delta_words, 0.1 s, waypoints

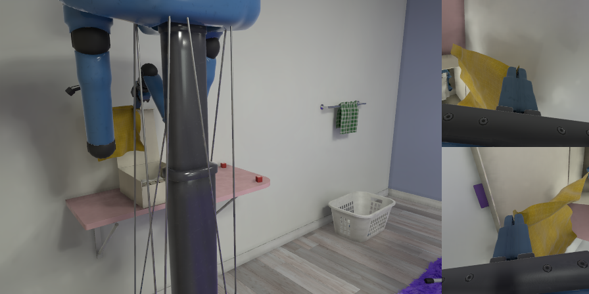R -413 112 1544, -43 69 57, 42 72 -55, 2. L -597 113 1402, -43 70 57, -43 -72 55, 2. Base. Camera 556, 0 21 98, 100 1 0

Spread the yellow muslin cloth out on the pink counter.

R right 4 away 3 tipaway 0 close 2 L right 3 away 2 tipaway 0 close 2 B499477500
